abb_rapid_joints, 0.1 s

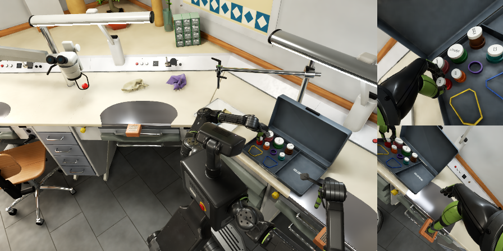R joints 122 82 -78 122 -77 90 -155, 354 -311 246, -1 0 -100, 95 33 0, 96, tips 15 -12 123, 21 106 124, 4 106 125, -13 107 122, -28 104 102. L joints 74 44 -67 114 49 -92 68, 510 174 53, -1 0 -100, -99 -13 1, 20, tips 15 -29 124, 24 -62 125, 7 -66 125, -10 -43 56, -22 -42 51. Torso joints 354. Base. Camera -346 -494 1235, 33 62 -71, 85 -53 -6
T_ROB_R: MoveAbsJ [122.0,82.2,-78.2,122.0,-77.1,90.1,-154.7], vmax, fine, tool0;
T_ROB_R: g_MoveTo 96.0;
T_ROB_R: Set_thumb [15.0,-12.0,123.1];
T_ROB_R: Set_index [21.1,105.6,124.2];
T_ROB_R: Set_middle [4.0,106.3,125.3];
T_ROB_R: Set_ring [-12.5,106.7,121.6];
T_ROB_R: Set_little [-28.1,104.4,102.2];
T_ROB_L: MoveAbsJ [73.5,44.4,-67.1,113.9,48.6,-92.5,68.1], vmax, fine, tool0;
T_ROB_L: g_MoveTo 19.8;
T_ROB_L: Set_thumb [15.5,-29.2,124.3];
T_ROB_L: Set_index [23.6,-62.4,125.2];
T_ROB_L: Set_middle [6.7,-65.5,125.1];
T_ROB_L: Set_ring [-10.2,-42.9,55.8];
T_ROB_L: Set_little [-22.0,-41.9,51.0];
Set_torso [354.5];
Set_base [0.0,0.0,0.0];

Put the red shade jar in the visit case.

T_ROB_L: MoveAbsJ [73.4,44.5,-67.2,113.9,48.5,-92.3,68.1], vmax, fine, tool0;
T_ROB_L: g_MoveTo 4.3;
T_ROB_L: Set_thumb [16.6,-43.1,120.3];
T_ROB_L: Set_index [22.7,-58.0,124.0];
T_ROB_L: Set_middle [6.4,-57.4,122.0];
T_ROB_L: Set_ring [-10.5,-42.3,56.3];
T_ROB_L: Set_little [-21.3,-41.4,51.1];
